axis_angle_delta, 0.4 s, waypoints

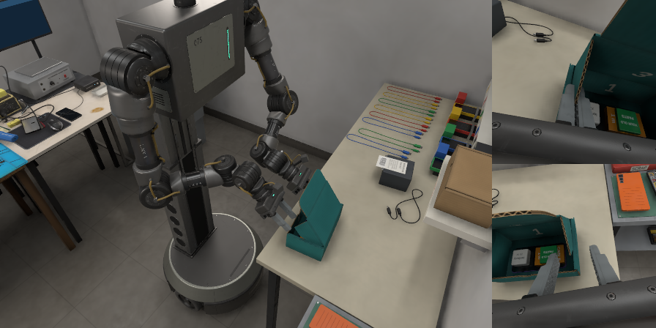R 473 -114 148, 73 6 -68, 13 -99 6, 46. L 502 92 97, 90 6 -44, 8 -100 3, 2. Base. Camera 712 -728 997, -40 62 -68, 85 53 -2

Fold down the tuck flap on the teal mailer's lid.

right position: -1.8 -2.6 6.9; rotation: -0.58 -0.11 0.81 31.4
left position: 0.0 -0.1 0.0; rotation: -0.98 -0.20 -0.08 0.4; gripper: 0.0
base: 0.0 0.0 0.0
